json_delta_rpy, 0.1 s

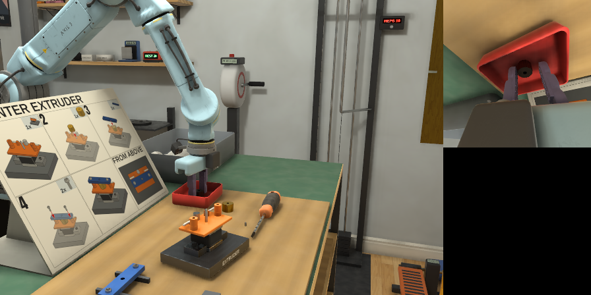R 547 42 33, 0 0 -100, -22 -97 0, 33. Base. Camera 907 -843 361, -32 92 -23, 94 33 0

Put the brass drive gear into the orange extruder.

{"arm": {"position": {"x": 0.3, "y": 0.6, "z": 3.0}}}
